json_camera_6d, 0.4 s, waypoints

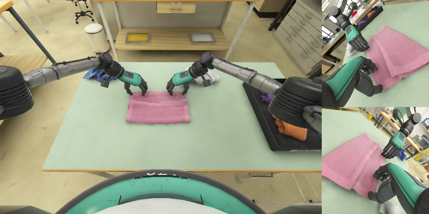R 87 -73 706, -4 55 84, -100 -2 -3, 46, tips 15 16 124, 21 77 125, 4 77 125, -13 78 122, -28 80 109. L -126 -72 705, 4 54 84, -100 3 2, 46, tips 15 -16 124, 21 -78 125, 4 -77 125, -13 -78 122, -28 -80 110. Base. Head 0 54. Camera 1371, 0 -54 -84
{"right": {"position": [0.087, -0.073, 0.706], "rotation": [-0.004, 0.836, -0.549, -0.999, -0.023, -0.028], "gripper": 0.046, "thumb": [0.015, 0.016, 0.124], "index": [0.021, 0.077, 0.125], "middle": [0.004, 0.077, 0.125], "ring": [-0.013, 0.078, 0.122], "little": [-0.028, 0.080, 0.109]}, "left": {"position": [-0.126, -0.072, 0.705], "rotation": [0.011, 0.840, -0.543, -0.999, 0.028, 0.024], "gripper": 0.046, "thumb": [0.015, -0.016, 0.124], "index": [0.021, -0.078, 0.125], "middle": [0.004, -0.077, 0.125], "ring": [-0.013, -0.078, 0.122], "little": [-0.028, -0.080, 0.110]}, "base": [0.000, 0.000, 0.000], "head": [0.000, 0.949]}

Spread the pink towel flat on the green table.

{"right": {"position": [0.086, -0.072, 0.707], "rotation": [-0.003, 0.837, -0.548, -0.999, -0.022, -0.028], "gripper": 0.038, "thumb": [0.015, 0.021, 0.124], "index": [0.021, 0.072, 0.125], "middle": [0.004, 0.072, 0.125], "ring": [-0.013, 0.072, 0.122], "little": [-0.028, 0.075, 0.109]}, "left": {"position": [-0.125, -0.072, 0.707], "rotation": [0.011, 0.840, -0.543, -0.999, 0.028, 0.024], "gripper": 0.037, "thumb": [0.015, -0.021, 0.124], "index": [0.021, -0.073, 0.125], "middle": [0.004, -0.072, 0.125], "ring": [-0.013, -0.073, 0.122], "little": [-0.028, -0.076, 0.110]}, "base": [0.000, 0.000, 0.000], "head": [0.000, 0.949]}
